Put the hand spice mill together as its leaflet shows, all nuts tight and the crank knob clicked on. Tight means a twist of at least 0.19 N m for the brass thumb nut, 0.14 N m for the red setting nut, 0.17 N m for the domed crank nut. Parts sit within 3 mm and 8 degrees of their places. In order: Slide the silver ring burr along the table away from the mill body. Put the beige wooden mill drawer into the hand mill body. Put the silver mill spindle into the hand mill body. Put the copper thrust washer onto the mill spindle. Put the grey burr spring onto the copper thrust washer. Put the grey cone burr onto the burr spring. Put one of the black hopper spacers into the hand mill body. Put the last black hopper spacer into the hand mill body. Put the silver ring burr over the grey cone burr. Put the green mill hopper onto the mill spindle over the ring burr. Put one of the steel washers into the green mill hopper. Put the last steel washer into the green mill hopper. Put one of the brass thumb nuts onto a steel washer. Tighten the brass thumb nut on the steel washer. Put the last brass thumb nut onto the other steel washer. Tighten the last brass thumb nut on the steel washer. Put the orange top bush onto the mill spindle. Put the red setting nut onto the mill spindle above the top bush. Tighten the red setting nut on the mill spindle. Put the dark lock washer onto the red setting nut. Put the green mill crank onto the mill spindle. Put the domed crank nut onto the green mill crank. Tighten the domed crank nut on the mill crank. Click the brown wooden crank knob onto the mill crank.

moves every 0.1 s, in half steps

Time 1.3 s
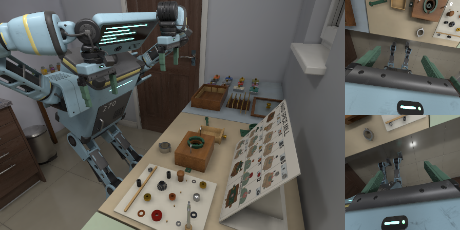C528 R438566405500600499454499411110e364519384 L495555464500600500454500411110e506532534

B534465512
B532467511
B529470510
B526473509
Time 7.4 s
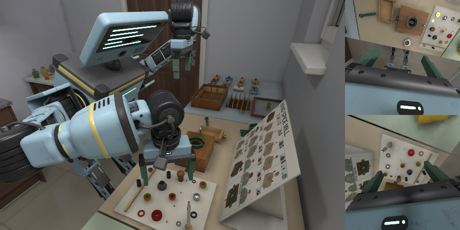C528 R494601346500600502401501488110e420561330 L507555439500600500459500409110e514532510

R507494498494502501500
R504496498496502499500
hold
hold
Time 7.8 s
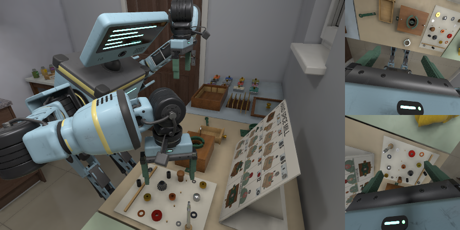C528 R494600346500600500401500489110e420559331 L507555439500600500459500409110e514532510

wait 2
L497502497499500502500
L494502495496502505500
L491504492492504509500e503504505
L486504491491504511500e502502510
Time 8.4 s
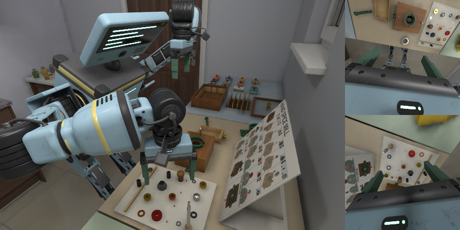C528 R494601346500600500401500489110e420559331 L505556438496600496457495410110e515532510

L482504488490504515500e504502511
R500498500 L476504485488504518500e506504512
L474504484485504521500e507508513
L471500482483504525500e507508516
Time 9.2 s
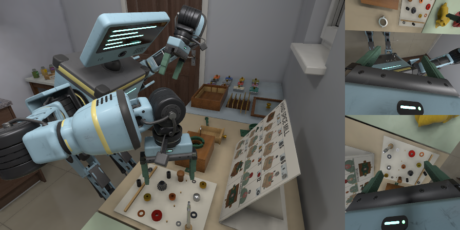C528 R494600346500600500401500489110e420559331 L492554430460587471462455419110e518535517

L465472474473496537500e510512523
L467464474472494541500e510514526
L473456473469490544500e510514529
L481448472468486546500e509514530
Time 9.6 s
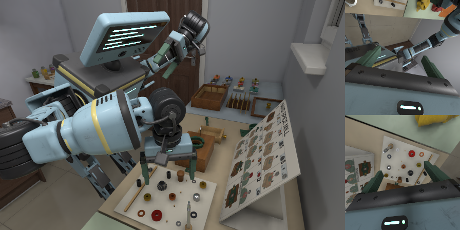C528 R494600346500600500401500489110e420559331 L486546424439563452484431430110e519538522

L491440472469484547500e509516530
L501436473471480549500e509520530
L509430474471474549500e506516531
L519428474474470551500e504514529
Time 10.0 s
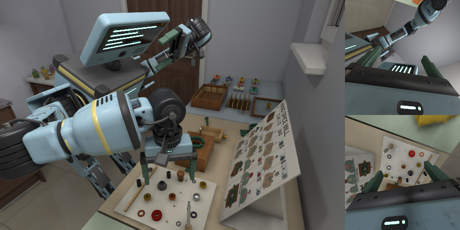C528 R494600346500600500401500489110e420559331 L486532418433526431522418447110e521541529

L532428477477468551500e503512531
L550434479480466553500e504516529
L565442483484462554500e504518529
L580454487489458555500e503516531
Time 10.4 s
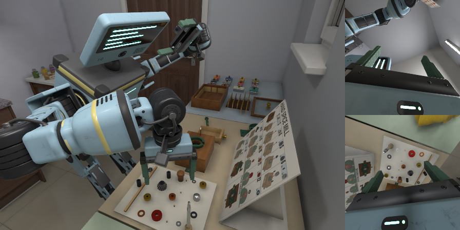C528 R494600346500600500401500489110e420559331 L498518414450492414564430469110e522544535

L589468492493456553500e501514534
L599488498498454553500e500516531
L606508503503454554500e500518531
L609524511506454553500
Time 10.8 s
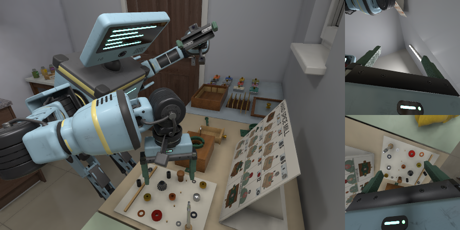C528 R494600346500600500401500489110e420559331 L519517414487480403592462496110e522547541

L609544519511454553500e498514532
L602564526517452552500e496512530
L593584534524454550500e496514530
L581596543527458550500e496514527
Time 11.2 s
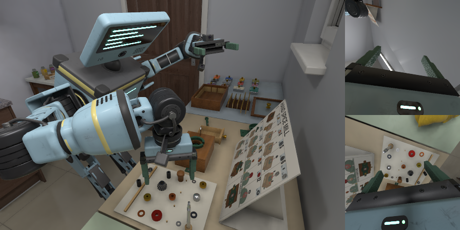C528 R494600346500600500401500489110e420559331 L540532420526496404596497526110e521550548

L571610550531460551500e496514527
L554618557533462548500e494510526
L537622566537466546500e493510528
L520624573539470544500e493514528
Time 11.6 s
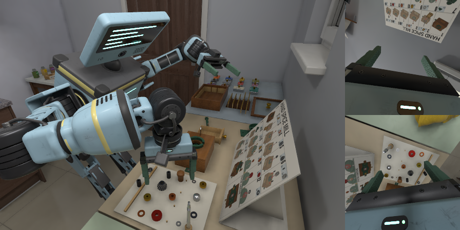C528 R494600346500600500401500489110e420559331 L550557433546532417583519553110e520553554

L504622575540474543500e494512523
L490616579541476541500e494510521
L477606582543480540500e494510521
L468602584544484538500
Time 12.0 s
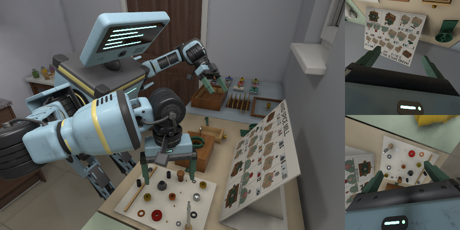C528 R494600346500600500401500489110e420559331 L548581450543567440566523572110e519556559

L460588584541486536500
L454576582540490533500
L451566579537492530500
L451556576536494529500
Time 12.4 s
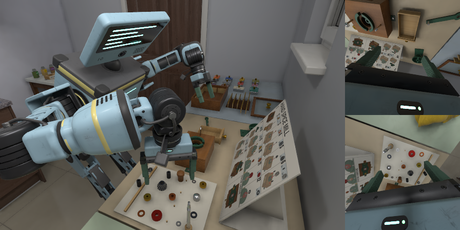C528 R494600346500600500401500489110e420559331 L538597468528589465555515582110e517558563

L452546572533496526500
L453536565530498524500
L457528560528500523500
L460522555525500520500
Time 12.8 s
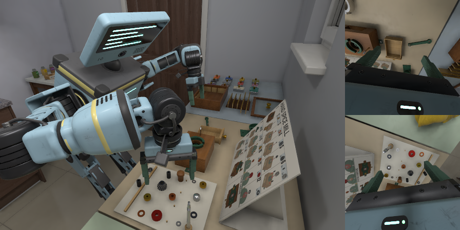C528 R494600346500600500401500489110e420559331 L528605482511598485553506585110e515559566

L465516546522500518500
L470512537517500514500
L475508531514502511500
L483506525511502509500
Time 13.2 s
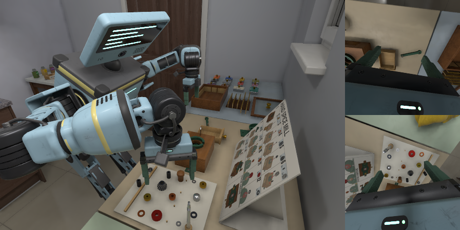C528 R494600346500600500401500489110e420559331 L522607490502600497553501585110e515560568

L489504517508500506500
L492502509505500504500
hold
L500500500
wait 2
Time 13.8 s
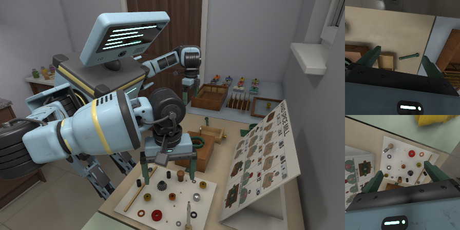C528 R494600346500600500401500489110e420559331 L521607491499600500553500585110e515560568

R509502492500500500460 L491504485500500500460
R521502484500500500460 L479510465
R540504470502500501460 L465520435
R554506462502500501460 L452528413
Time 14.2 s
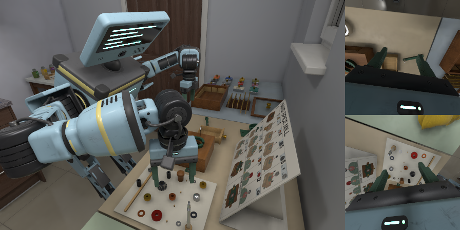C528 R499601343500600500401500489075e424559332 L516610484500600500553500585072e518559561

R553516463500500500460 L444534401
R542522470498500499465 L441534398e535486384
R524524480e519504508 L439532397e526484379
R508524493 L439532397
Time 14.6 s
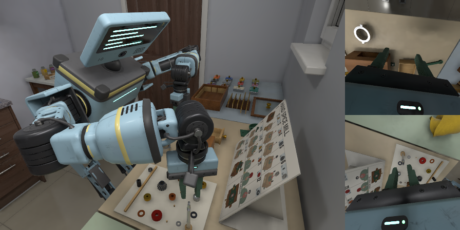C528 R508605336500600500401500490025e432561335 L504617463500600501553500585070e526557537

R501514498 L439534397
R500506500 L443532399
R500500500500500500500 L448532406e489506383
L453534421
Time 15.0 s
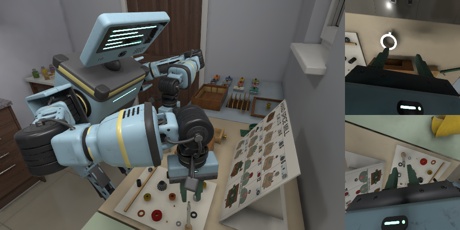C528 R508607336500600500401500489025e432561335 L492624441499600501553500585070e527558509

L471538450
L489538478
L498524496
hold
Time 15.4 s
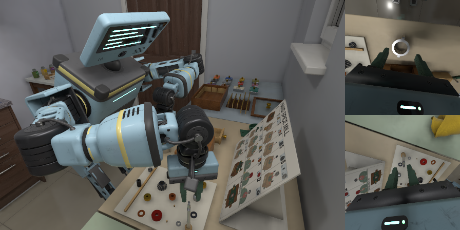C528 R508607336500600500401500489025e432562335 L488631434499600500553500585070e525562500

hold
hold
hold
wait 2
L498510496
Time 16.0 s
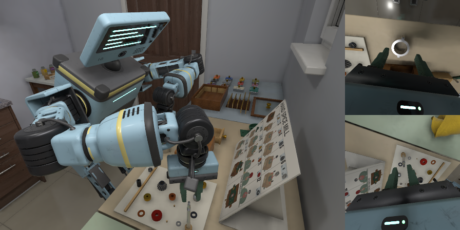C528 R508607336500600500401500489025e432561335 L488631435499600500553500585070e526562501

L495522493
L492534494
L494540498
L498534499
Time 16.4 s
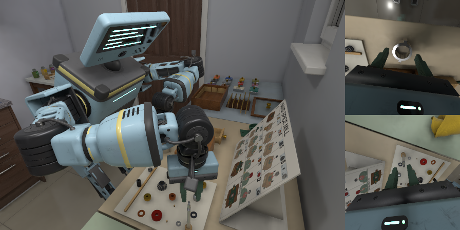C528 R508607336500600500401500489025e432561335 L487637433499600500553500585070e526566498

L500522500e498504493
L500510500e498500496
Le500500500
L500502500
